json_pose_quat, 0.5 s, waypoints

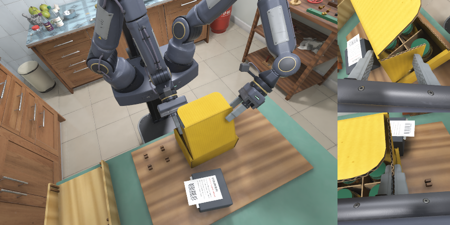R 457 -22 160, 84 -3 -54, -5 -100 -3, 2. L 490 153 196, -1 -76 -65, -69 48 -55, 65. Base. Camera 744 -127 719, -56 14 -82, 39 91 -12
{"right": {"position": [0.457, -0.022, 0.160], "rotation": [0.000, 0.877, -0.030, 0.479], "gripper": 0.002}, "left": {"position": [0.490, 0.153, 0.196], "rotation": [0.157, 0.337, -0.845, 0.386], "gripper": 0.065}, "base": [0.000, 0.000, 0.000]}

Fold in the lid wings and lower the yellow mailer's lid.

{"right": {"position": [0.449, -0.022, 0.138], "rotation": [0.000, 0.831, -0.019, 0.557], "gripper": 0.000}, "left": {"position": [0.470, 0.166, 0.194], "rotation": [0.093, 0.240, -0.904, 0.341]}}
